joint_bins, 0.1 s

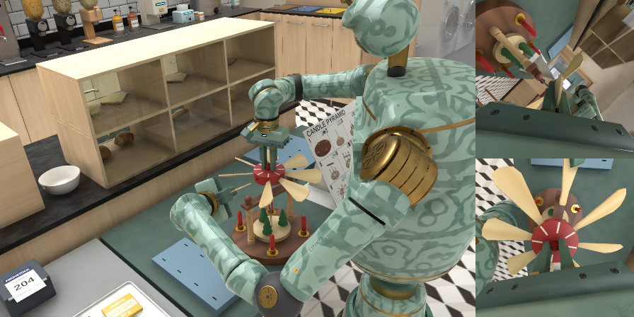R joints 80 30 -72 123 -146 133 143, 361 -98 267, 0 0 -100, 97 -23 0, 17. L joints 42 26 -40 91 131 -84 76, 445 11 238, -18 -93 -32, 42 -36 83, 2. Torso joints 372. Base. Camera 129 901 853, 27 -84 -48, -96 -27 -7

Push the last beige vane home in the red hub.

128 128 128 128 128 128 128 0 127 127 127 129 128 129 129 1 128 128 128 128
